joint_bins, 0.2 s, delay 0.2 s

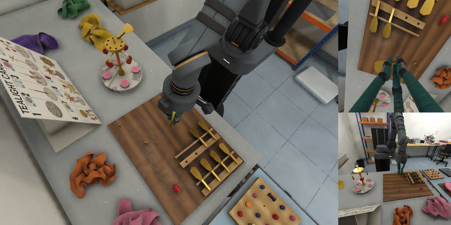R joints -50 45 21 117 -13 48 21, 479 146 120, 1 0 -100, 48 88 0, 15. Torso joints 714. Base. Camera 708 310 700, -35 -29 -89, -75 66 8

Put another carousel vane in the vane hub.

139 141 121 119 123 146 172 17 128 128 128 128
